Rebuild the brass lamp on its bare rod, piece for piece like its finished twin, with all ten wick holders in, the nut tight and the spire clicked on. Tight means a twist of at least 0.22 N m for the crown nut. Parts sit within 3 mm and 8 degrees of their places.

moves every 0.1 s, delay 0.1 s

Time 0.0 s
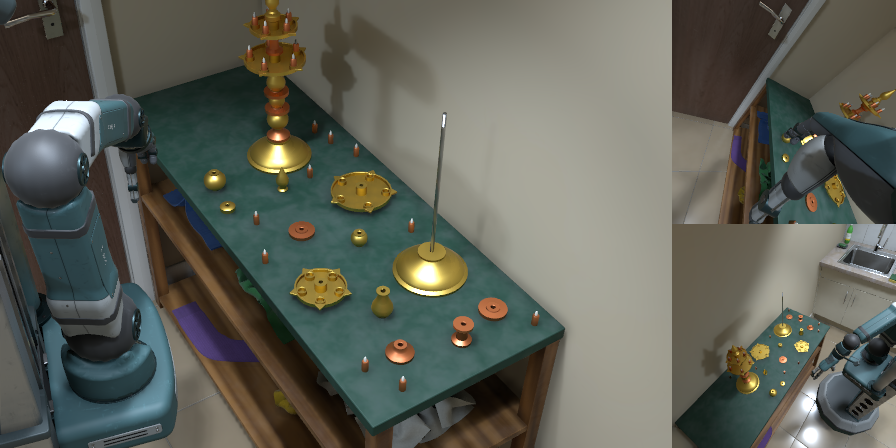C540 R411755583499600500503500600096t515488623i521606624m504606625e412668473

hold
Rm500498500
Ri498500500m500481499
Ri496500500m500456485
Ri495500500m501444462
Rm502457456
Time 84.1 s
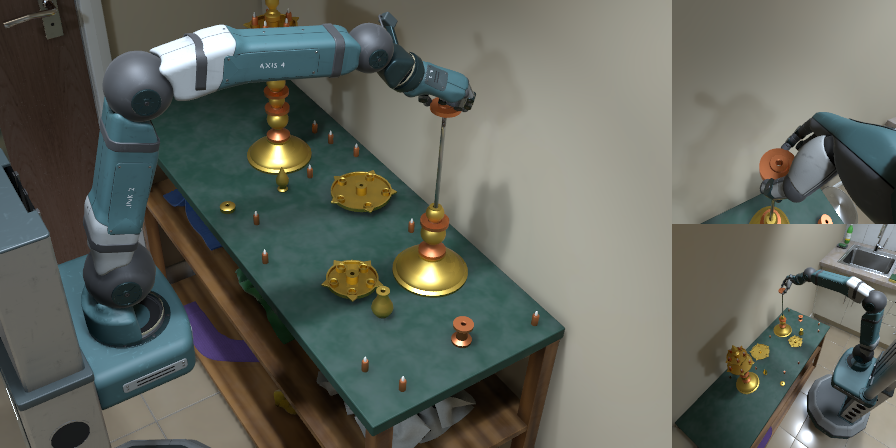C540 R549713582513583554597500476032t517514624i515578625m506545563e432669523

R500504500
R500504500
R500504500
R500505500
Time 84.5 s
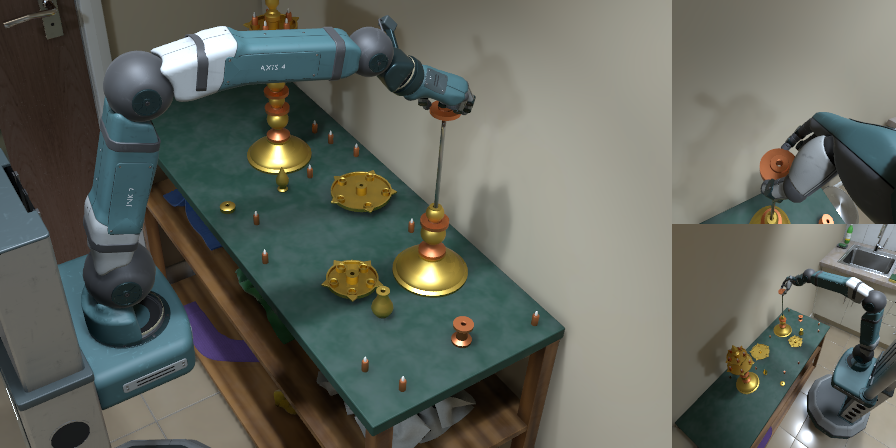C540 R549715582513583555597500476032t516514624i515578625m506545563e432669523

R500504499
R499504499
hold
R500501500
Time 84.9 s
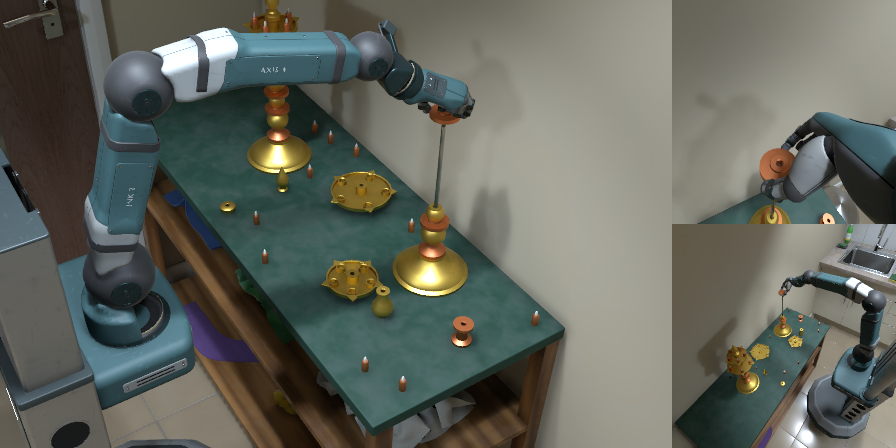C540 R549717582514583555597500476032t516514624i515578625m506545563e432669523

hold
hold
R500508500
R500517500
R500527500
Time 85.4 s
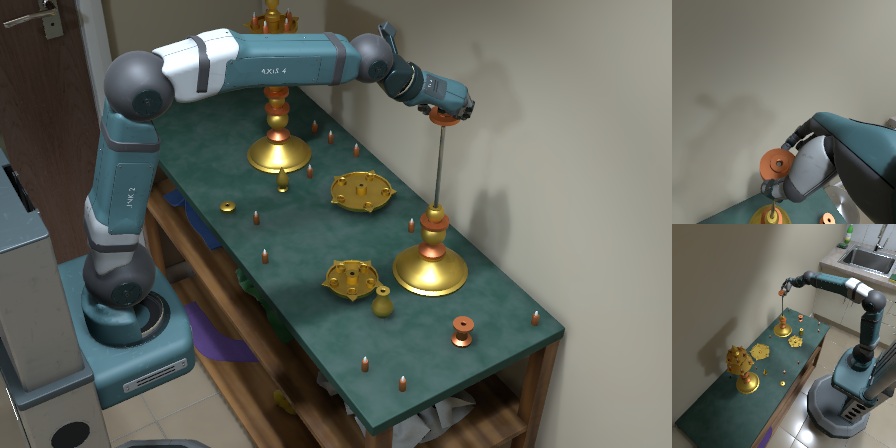C540 R549719582513583554597500476032t516514624i515578625m506545563e432669523

R500535499
R500543499
R500544499
R499544499
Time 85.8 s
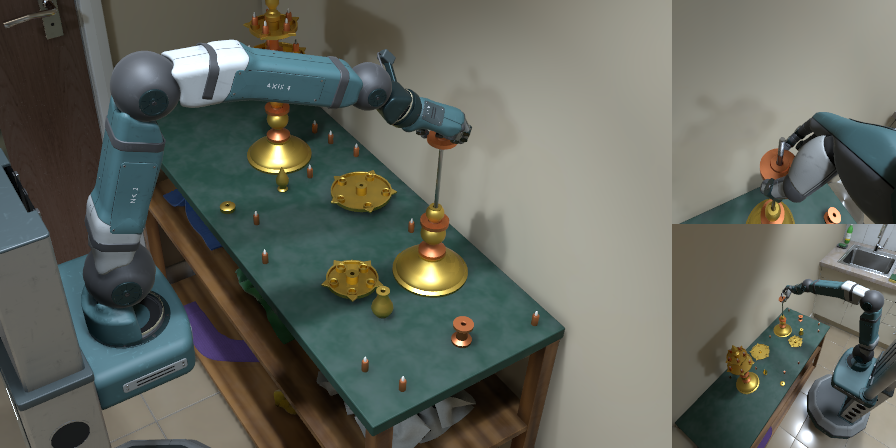C540 R549730582513583554597500476032t516514624i515578625m506545563e435669524

R500545499
R500544499
R500543499
R500540499
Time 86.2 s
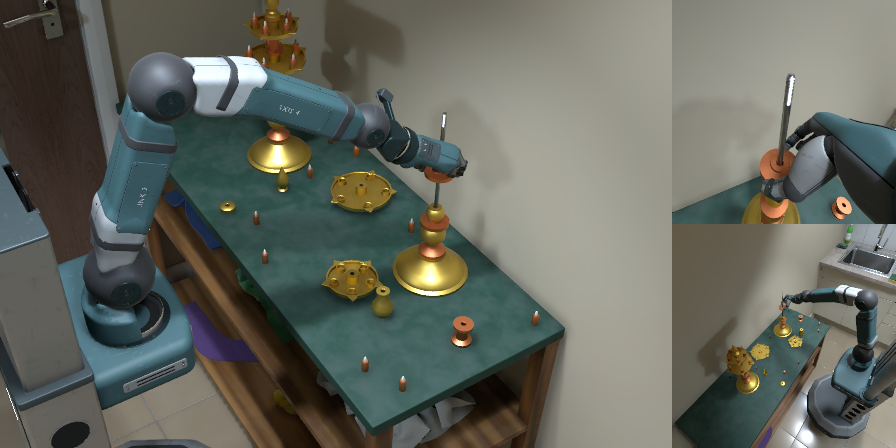C540 R549749582513583554597500476032t516514624i515578625m506545563e440671527

R500534499
R500524499
R499516499
R500507499
